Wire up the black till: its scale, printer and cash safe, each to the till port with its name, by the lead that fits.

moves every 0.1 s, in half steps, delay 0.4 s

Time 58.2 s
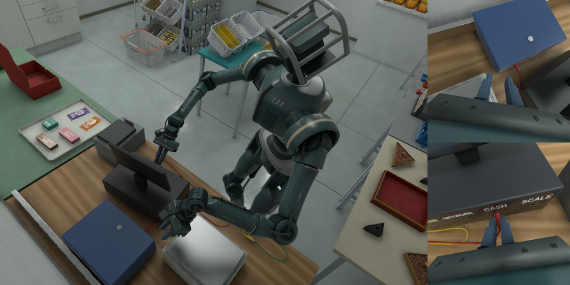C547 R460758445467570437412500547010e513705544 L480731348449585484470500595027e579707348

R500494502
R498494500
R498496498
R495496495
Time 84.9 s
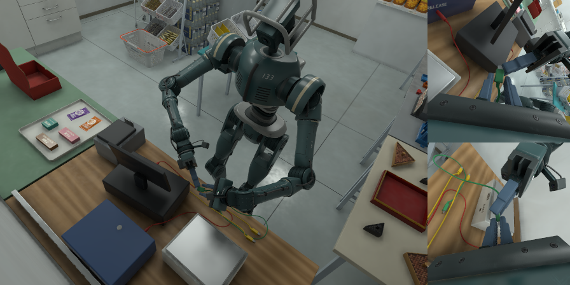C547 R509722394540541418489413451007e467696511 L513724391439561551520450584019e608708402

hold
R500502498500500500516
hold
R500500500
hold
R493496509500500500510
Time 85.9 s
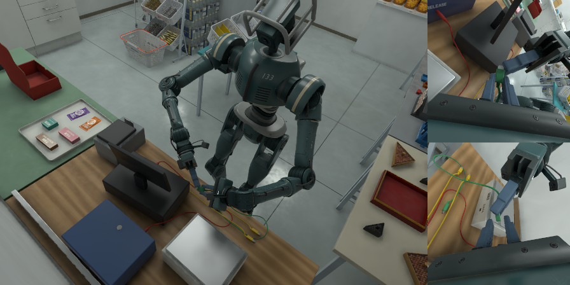C547 R509722394540541418489413451028e467696511 L513724391439561551520450584016e608708402

R455516542532524468500 L495528539481456492500
R462528533538528465500 L495532545479448491500
R462536533540528463500 L498532547479446491500
R458538533540528463500e492488513 L498532547479444491500
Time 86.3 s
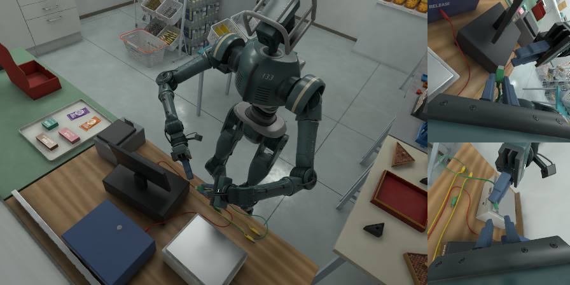C547 R500721402538545419480418446024e463694518 L512726393436564544513453587016e611709403

R460540533540528463500 L496534547479444491500
R462542533540528463500 L496538549477444491500
R464542533540528465500 L496540549477444491500
R469534528535524470500 L494540553477444491500
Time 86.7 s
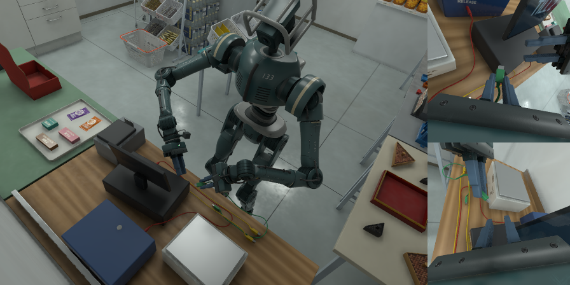C547 R491727410536557426450445433024e460692524 L512733403432573507475468591016e620715409

R476526521527520475500 L495544561477444491500
R484520514520514481500 L495544561479448491500
R491512507511506491500 L496536551483460492500
R496506502505502495500 L498526536489472495500
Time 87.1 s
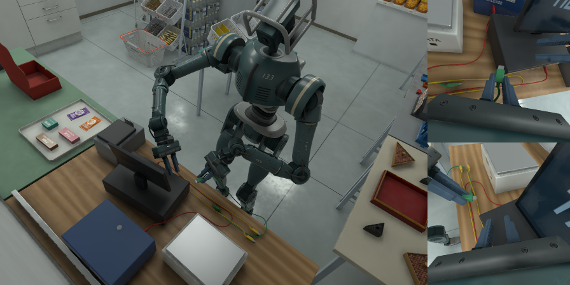C547 R483736417539568438426483435024e459691526 L511741414442575468438485577016e614725422

L498514520494484497500
L499506508
hold
hold
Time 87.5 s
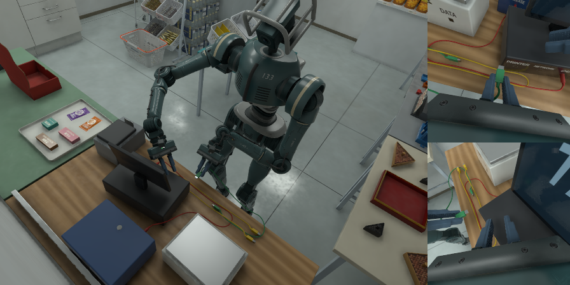C547 R480739420542571443420500441024e460692525 L509750427462572441415498552016e601733440

hold
hold
R498504500 L486508502
R498512498 L468520504498500502500
R496520497 L448536502
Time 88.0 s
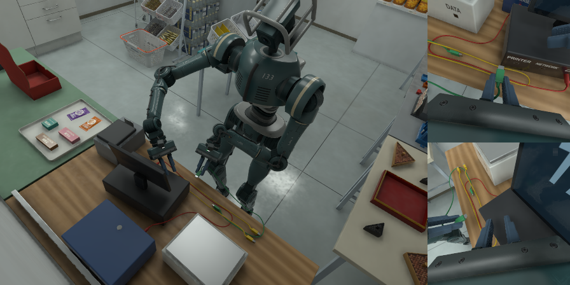C547 R480739420542571443419501441024e460692525 L509752428466571438413500549016e598734444

R496526497 L436544500498502500500
R496522497 L449532496
R498514498 L473514493
R500506498498502502500
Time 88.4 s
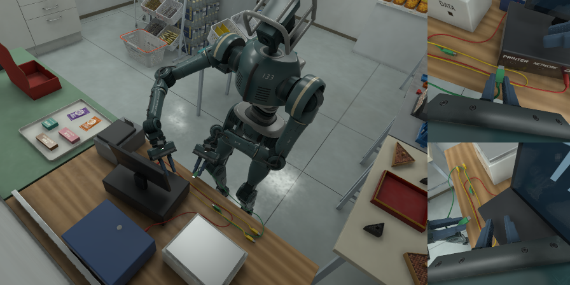C547 R480741419542571443420500441024e460692525 L505754429465570438412500548016e596734445

hold
R500500502500500500500
hold
L500500500
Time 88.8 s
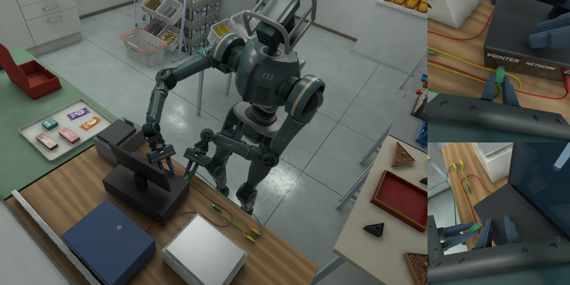C547 R479745419542571443419500441024e461694524 L496760427465570437413501549016e588732447

R500502500
R500510500
R500518500
R500522500
R500522500
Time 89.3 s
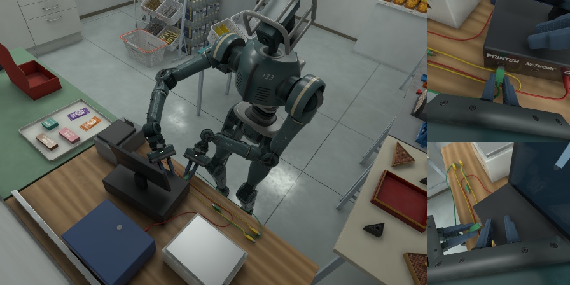C547 R479745419542571443419500441024e461694524 L496760428465570437413500549016e588732447

R500526500
hold
hold
hold
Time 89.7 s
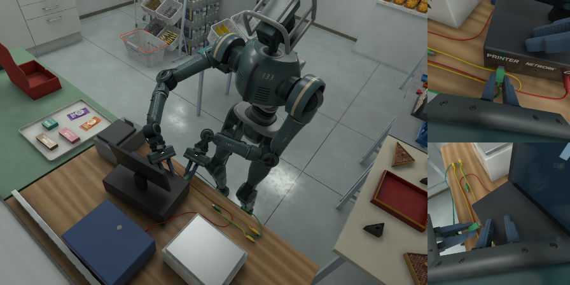C547 R479747419542570442419500441024e462696524 L496760428465570437413500549016e588732447

R500524500
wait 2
L495502493
L490502483
L485502478
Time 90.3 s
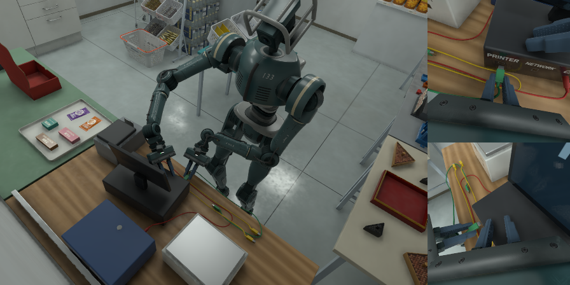C547 R479747419543569442419500441025e462696524 L496760428465570437413500549016e588732447

L485502480
L485502478
L483502476
R500526500 L483502476
L483502474
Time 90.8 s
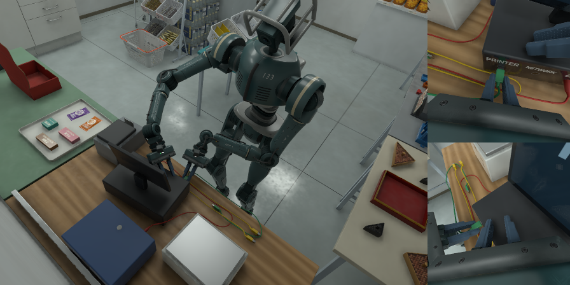C547 R479747419542569442419500441024e462696524 L495760425465570438413501549016e587731446

L485502476
L483502476
R500528500 L483502474
L482502472
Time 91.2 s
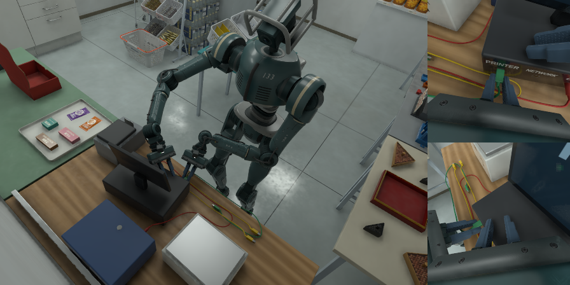C547 R479747419542569442419500441024e463696524 L494760424466571438413501549016e586731446

hold
L482502470
hold
hold
